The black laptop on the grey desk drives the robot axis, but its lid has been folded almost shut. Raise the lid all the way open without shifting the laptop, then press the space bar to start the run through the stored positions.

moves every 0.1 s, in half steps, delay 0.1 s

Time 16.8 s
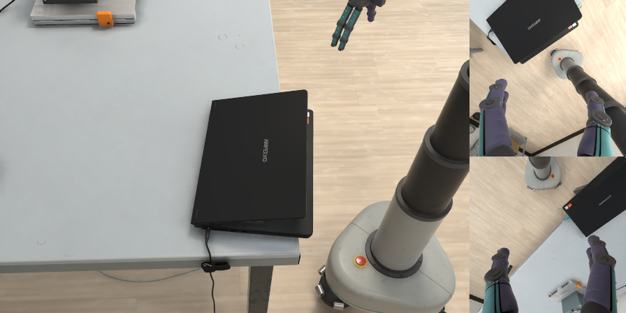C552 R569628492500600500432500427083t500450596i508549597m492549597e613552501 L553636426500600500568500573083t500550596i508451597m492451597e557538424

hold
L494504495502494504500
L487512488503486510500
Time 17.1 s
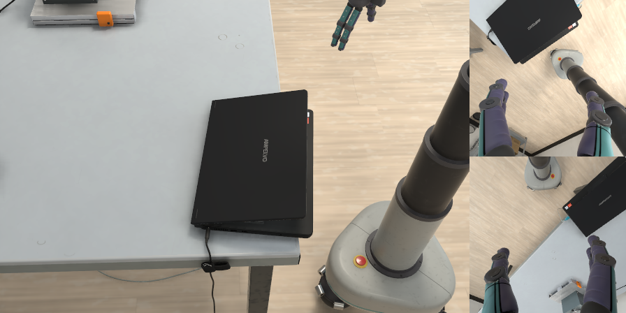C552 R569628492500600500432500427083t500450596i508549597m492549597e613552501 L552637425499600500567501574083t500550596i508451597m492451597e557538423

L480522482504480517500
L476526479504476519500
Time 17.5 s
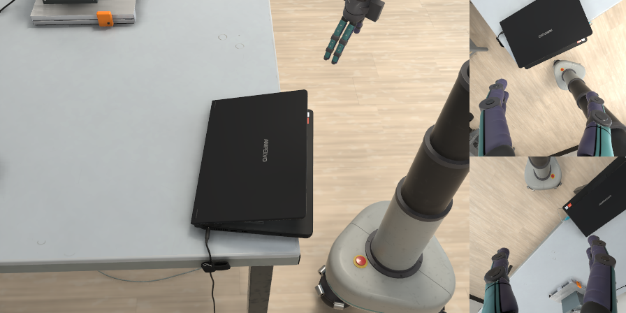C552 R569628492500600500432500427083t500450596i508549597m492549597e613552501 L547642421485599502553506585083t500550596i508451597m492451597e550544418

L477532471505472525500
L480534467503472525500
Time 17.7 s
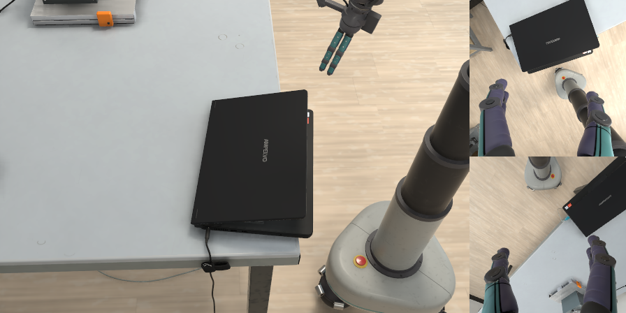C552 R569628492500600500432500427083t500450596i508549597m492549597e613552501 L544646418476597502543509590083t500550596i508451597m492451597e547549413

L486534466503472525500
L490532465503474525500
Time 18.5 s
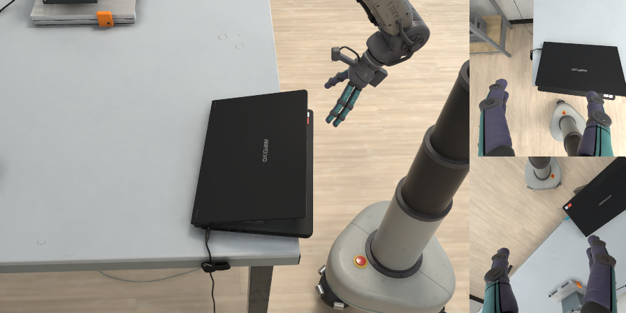C552 R569628492500600500432500427083t500450596i508549597m492549597e613552501 L544658400444582490499512599083t500550596i508451597m492451597e541576391

L525512455501474526500
L527508453501474526500
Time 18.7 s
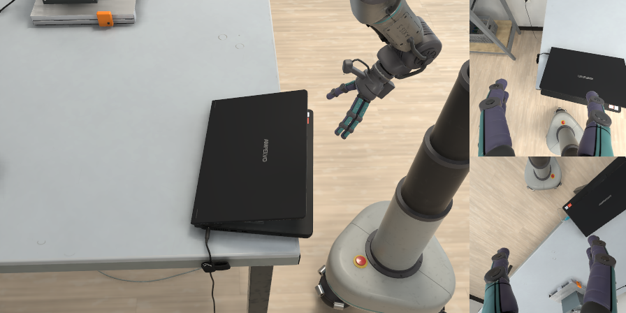C552 R569628492500600500432500427083t500450596i508549597m492549597e613552501 L547660395438576484488511599083t500550596i508451597m492451597e544583385

L526502451501476528500
L526496449501478530500
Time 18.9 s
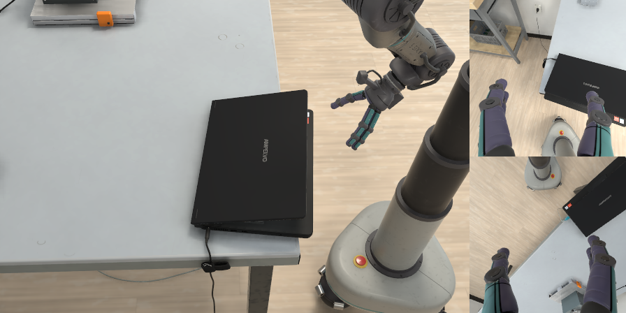C552 R569628492500600500432500427083t500450596i508549597m492549597e613552501 L550660390431569478478509597083t500550596i508451597m492451597e546589381

L524494448501480528500
L518494448499484528500
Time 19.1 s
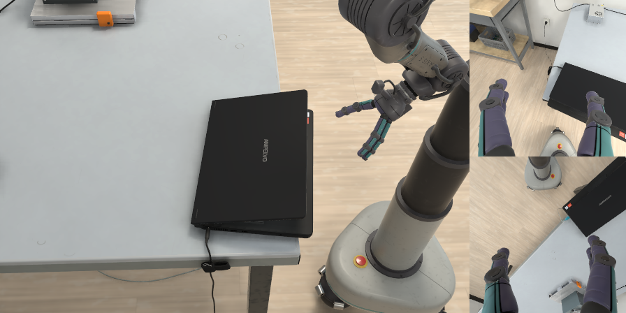C552 R569628492500600500432500427083t500450596i508549597m492549597e613552501 L552659384426562473470505595083t500550596i508451597m492451597e547593381

L512500451499490526500
L505506456500496522500
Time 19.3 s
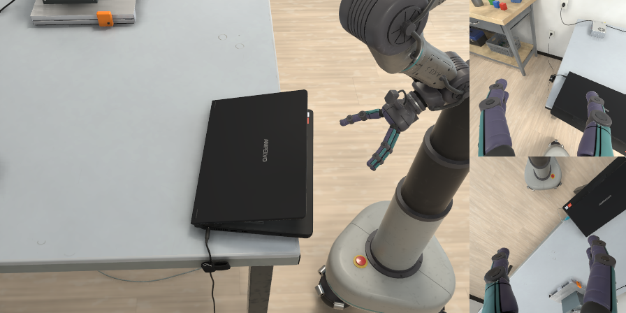C552 R569628492500600500432500427083t500450596i508549597m492549597e613552501 L553659379421554470465502594083t500550596i508451597m492451597e548597382

L501506470500500514500
hold
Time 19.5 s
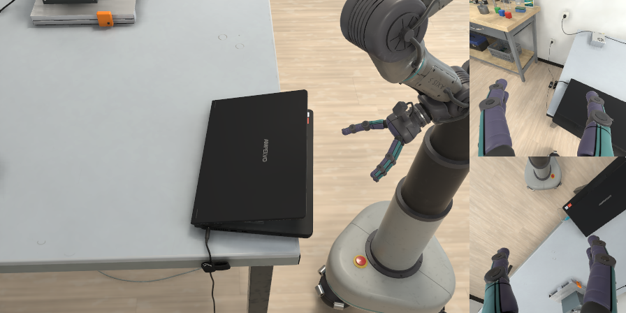C552 R569628492500600500432500427083t500450596i508549597m492549597e613552501 L553660375418549470465500594083t500550596i508451597m492451597e549600382

L500500498
hold
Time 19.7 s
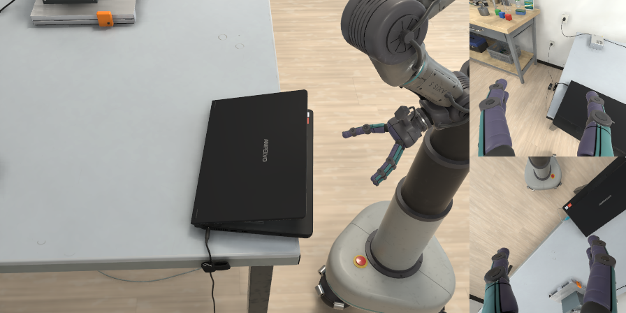C552 R569628492500600500432500427083t500450596i508549597m492549597e613552501 L553660375418549470465500594083t500550596i508451597m492451597e549600382

hold
R502502500 L500502500
R502508500e500508500 L500508500e500510502
R500516500e500518500 L502516500e500518500
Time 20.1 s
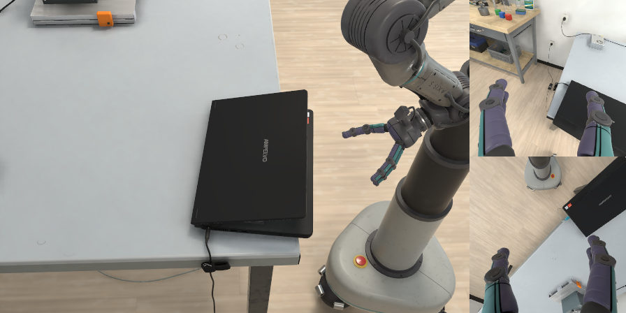C552 R569628492500600500432500427083t500450596i508549597m492549597e613552501 L553660375418549470465500594083t500550596i508451597m492451597e549601382

R500524500e500526500 L502524500e500526498
R500532500e500534500 L500532500e500534500
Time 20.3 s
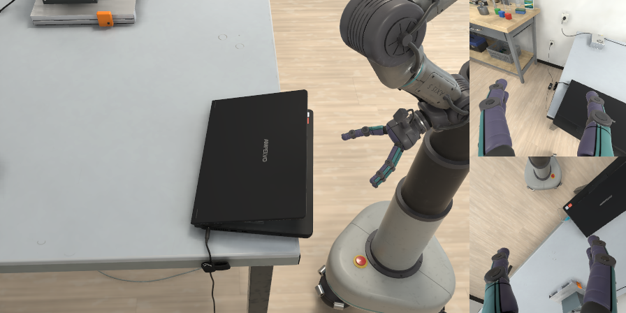C552 R569631492500600500432500427083t500450596i508549597m492549597e613555501 L553662375418549470465500594083t500550596i508451597m492451597e549604382

R500540500e500540500 L500542500e500542502
R500548500e498544500 L500548500e502548504
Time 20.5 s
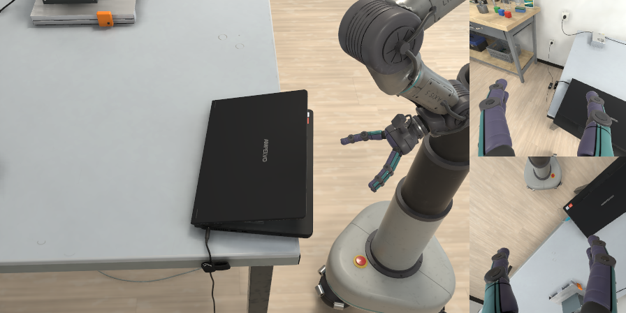C552 R569635492500600500432500427083t500450596i508549597m492549597e612560501 L553667375418549470465500594083t500550596i508451597m492451597e549608382

R502548500e498544500 L500548500e502548504
R502546500e498544500 L500546500e500546502
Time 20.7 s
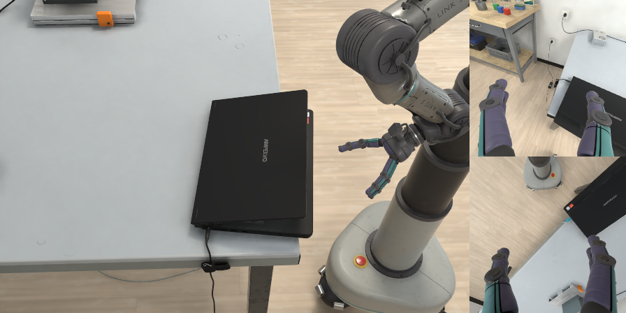C552 R569640492500600500432500427083t500450596i508549597m492549597e612565501 L553672375418549470465500594083t500550596i508451597m492451597e549613383

R500544500e500544500 L502544500e500546502
R500542500e500544500 L502542500e500544500
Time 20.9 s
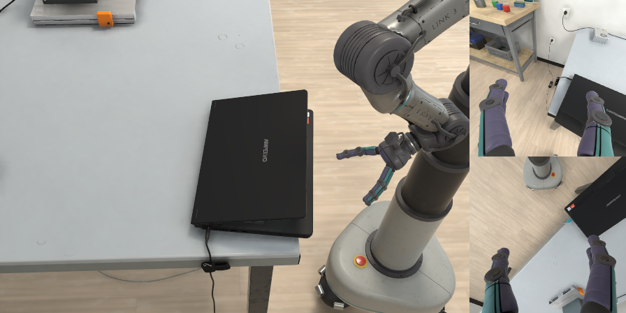C552 R569645492500600500432500427083t500450596i508549597m492549597e612570501 L553677375418549470465500594083t500550596i508451597m492451597e549619383

R500540500e500542500 L500540500e500542498
R500542500e500542500 L500542500e500542500
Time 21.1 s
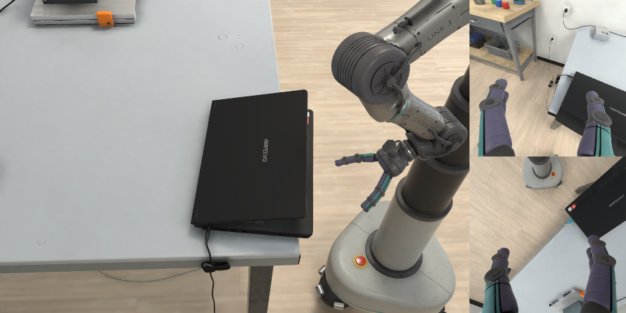C552 R569650492500600500432500427083t500450596i508549597m492549597e612574501 L553682375418549470465500594083t500550596i508451597m492451597e549623383

R500542500e500542500 L500544500e500544502
R500540500e500540500 L500540500e500542500
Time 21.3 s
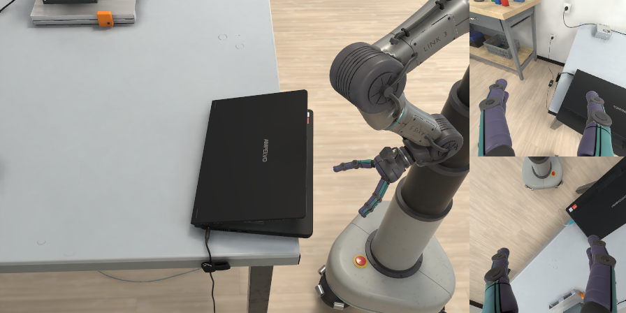C552 R569655492500600500432500427083t500450596i508549597m492549597e612579501 L553687375418549470465500594083t500550596i508451597m492451597e549628383

R500538500e502538500 L500536500e500538498
R502540498e500540500 L500540500e500540500
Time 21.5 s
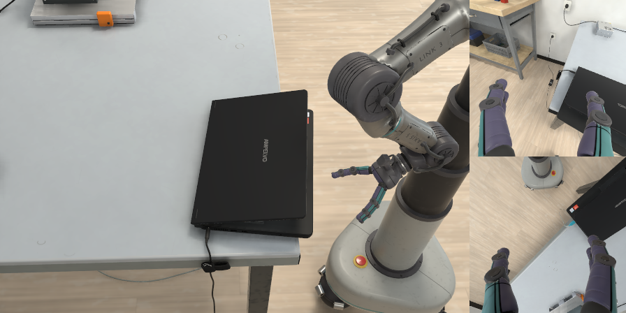C552 R569659492500600500432500427083t500450596i508549597m492549597e612583500 L553691375418549470465500594083t500550596i508451597m492451597e549632383

R502540500e500540500 L502540500e500542500
R500542500e500542500 L502542500e500544500
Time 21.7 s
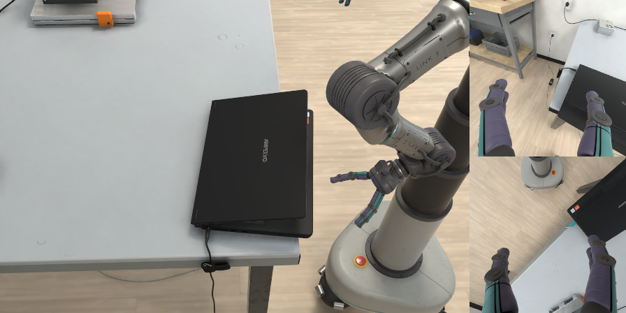C552 R569664492500600500432500427083t500450596i508549597m492549597e612588500 L553696375418549470465500594083t500550596i508451597m492451597e549637383

R500540500e500542500 L500540500e500542498
R500540500e500542500 L500540500e500542498
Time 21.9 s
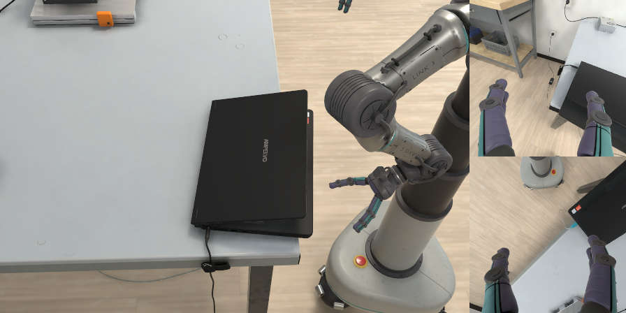C552 R569668492500600500432500427083t500450596i508549597m492549597e612593500 L553700375418549470465500594083t500550596i508451597m492451597e549641383

R500542500e500542500 L500542500e500542500
R502544500e500542500 L500544500e500544500
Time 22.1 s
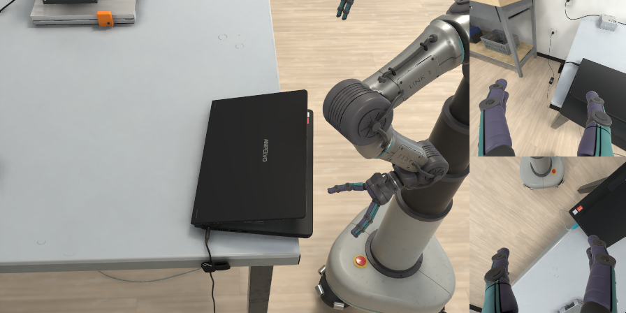C552 R569673492500600500432500427083t500450596i508549597m492549597e612597500 L553705375418549470465500594083t500550596i508451597m492451597e549646383

R502542500e500542500 L500542500e500542500
R500540500e500542500 L500540500e500542500
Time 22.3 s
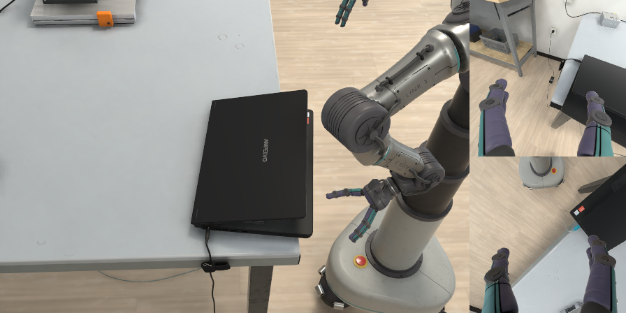C552 R569678492500600500432500427083t500450596i508549597m492549597e612602500 L553710375418549470465500594083t500550596i508451597m492451597e549651383

R500540500e500542500 L502540500e500542500
R500542500e500542500 L502542500e500542500
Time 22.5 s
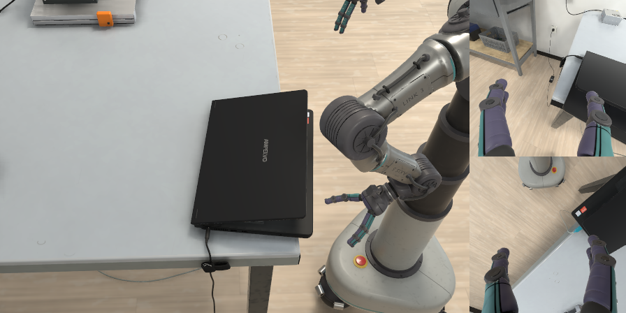C552 R569682492500600500432500427083t500450596i508549597m492549597e612606500 L553714375418549470465500594083t500550596i508451597m492451597e549655383

R500540500e500540500 L500540500e500540500
R500540500e500540500 L500540500e500540500
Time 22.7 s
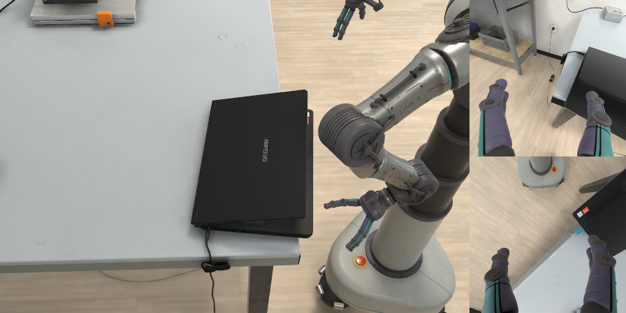C552 R569687492500600500432500427083t500450596i508549597m492549597e612611500 L553719375418549470465500594083t500550596i508451597m492451597e549660383

R500540500e500540500 L500540500e500540500
R500538500e500540500 L500538500e500540500
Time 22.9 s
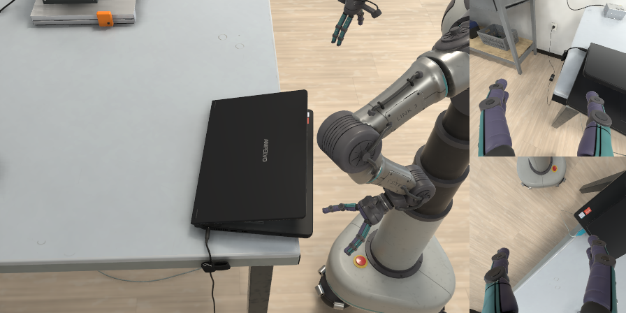C552 R569691492500600500432500427083t500450596i508549597m492549597e612615500 L553723375418549470465500594083t500550596i508451597m492451597e549664383

R502534500e504536500 L500534500e500536496
R502526500e506532501 L500526500e501528492
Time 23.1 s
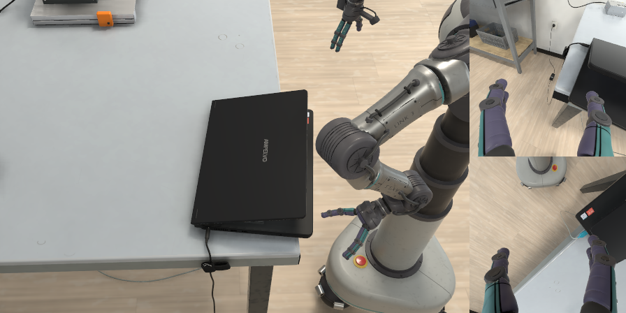C552 R569695492500600500432500427083t500450596i508549597m492549597e612619500 L553727375418549470465500594083t500550596i508451597m492451597e549668383

R500516500e504522500 L500516500e503518494
R500508500e500510500 L502508500
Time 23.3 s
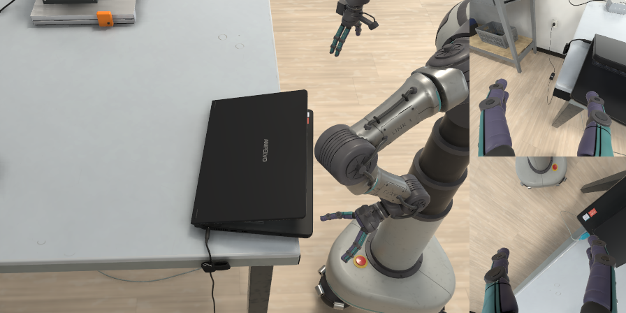C552 R569698492500600500432500427083t500450596i508549597m492549597e613622501 L553730375418549470465500594083t500550596i508451597m492451597e549670382

hold
hold
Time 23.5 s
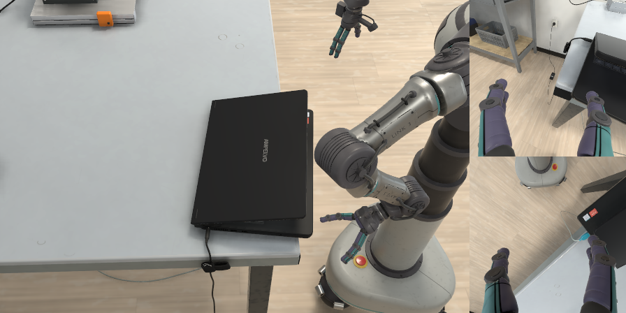C552 R569698492500600500432500427083t500450596i508549597m492549597e613622501 L553730375418549470465500594083t500550596i508451597m492451597e549671382

L496502500
L475506503500498500500
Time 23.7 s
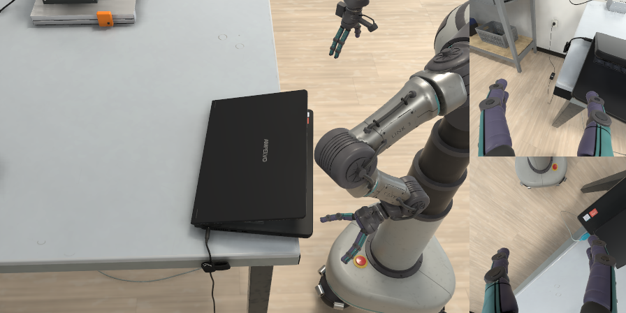C552 R569698492500600500432500427083t500450596i508549597m492549597e613622501 L553730375418549470465500594083t500550596i508451597m492451597e549671382

L455510505
L447512506
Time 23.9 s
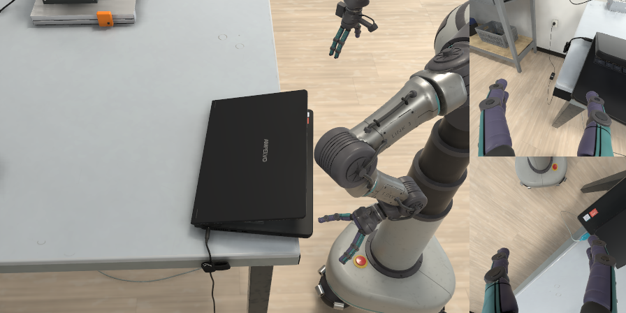C552 R569698492500600500432500427083t500450596i508549597m492549597e613622501 L550731375418549469464500593083t500550596i508451597m492451597e549668381

L447508506
L451492507500500502500
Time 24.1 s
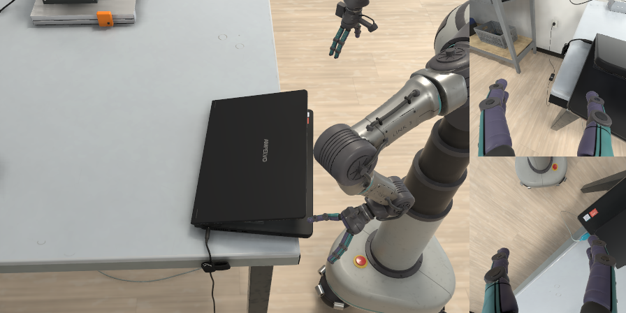C552 R569698492500600500432500427083t500450596i508549597m492549597e613622501 L544733376418549469464500593083t500550596i508451597m492451597e548665380

L457478505
L472470503500500500500e553460423
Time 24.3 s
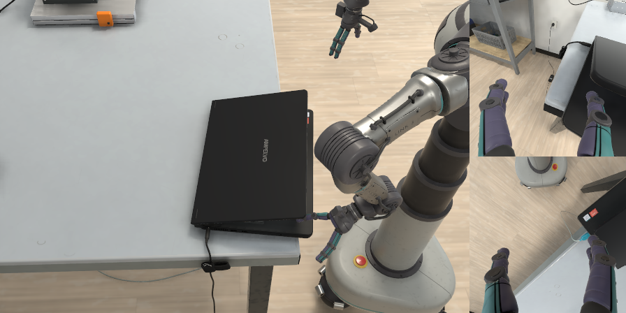C552 R569698492500600500432500427083t500450596i508549597m492549597e613622501 L539731377418548469464500593083t500550596i508451597m492451597e550661377

L486464502e596468396
L488456503
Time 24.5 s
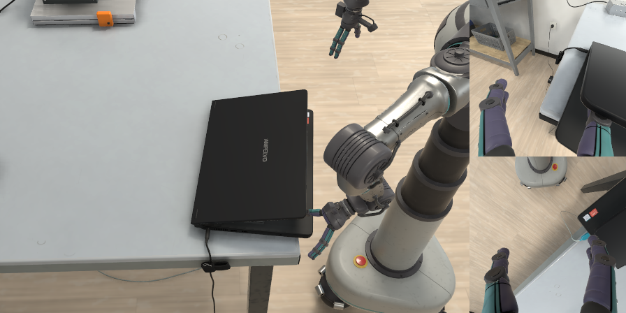C552 R569698492500600500432500427083t500450596i508549597m492549597e613622501 L536728377418549468464500593083t500550596i508451597m492451597e559657366

R500500500 L481446504
L472434503
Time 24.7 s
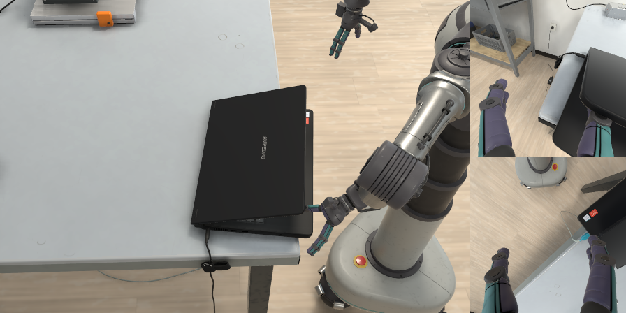C552 R569698492500600500432500427083t500450596i508549597m492549597e613622501 L535723377418548468464500593083t500549596i508451597m492451597e569655359

L462424502500502502500
L453422503498502502500
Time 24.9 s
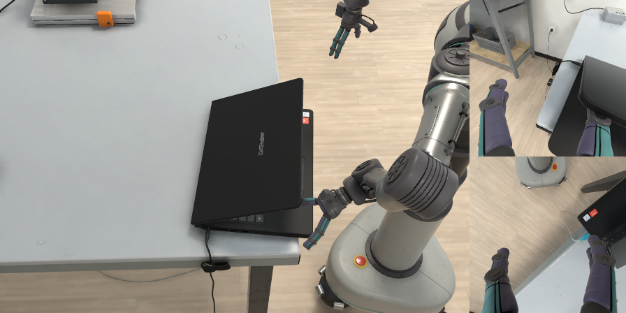C552 R569698492500600500432500427083t500450596i508549597m492549597e613622501 L531716377418548469465501593083t500549596i508451597m492451597e576651355

L445424504498504502500
L435428505496504502500t500501499
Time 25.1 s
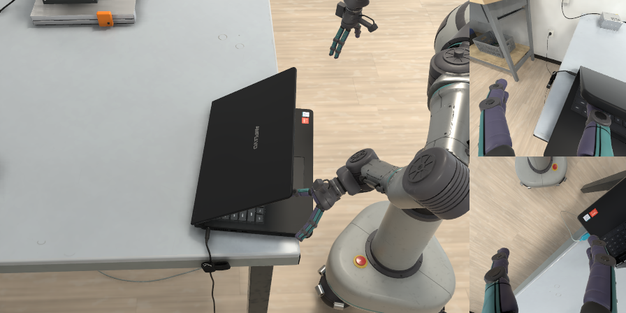C552 R569698492500600500432500427083t500450596i508549597m492549597e613622501 L526708378418548469466502594083t500549596i508451597m492451597e580648354

L427432506494506501500
L419440507494506501500
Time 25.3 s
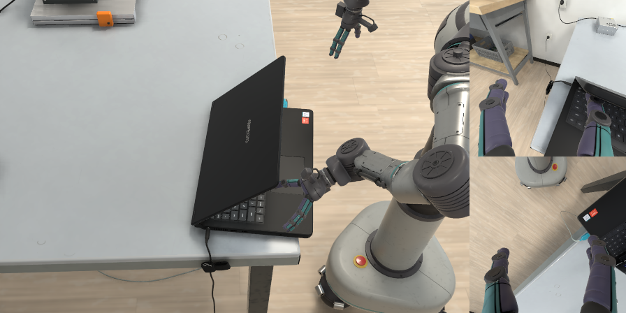C552 R569698492500600500432500427083t500450596i508549597m492549597e613622500 L519700378417547470468505595083t500550596i508451597m492451597e580647354

L413450506494508503500
L411460508494508503500t500501500
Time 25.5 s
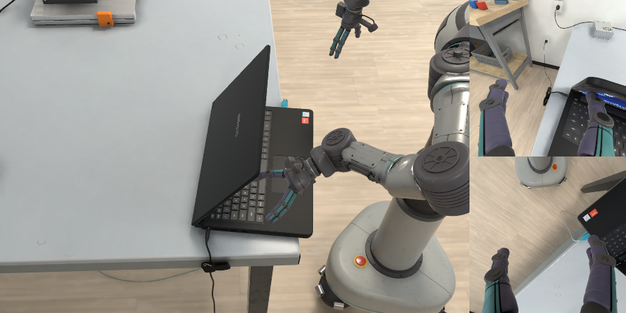C552 R569698492500600500432500427083t500450596i508549597m492549597e613622500 L510694379416546471471507595083t500550596i508451597m492451597e577647355

L407472508492508503500
L402482509490508503500
